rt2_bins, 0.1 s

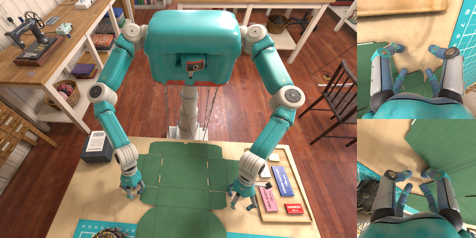R 641 -225 919, 41 0 -91, 0 100 -1, 29, tips 0 -21 123, 20 0 123, 0 22 123, -21 0 123. L 648 228 924, 41 -1 -91, 65 70 29, 66, tips 0 40 123, 40 0 123, 0 -39 123, -40 0 123. Base. Camera 788 0 1683, -58 -6 -81, -7 100 -2

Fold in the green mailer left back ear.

0 124 128 128 128 128 128 194 128 128 128 128 128 128 128 128 128 128 128 128 124 128 127 128 128 128 122 128 128 128 128 128 128 128 128 128 128 128 128 128 128 128
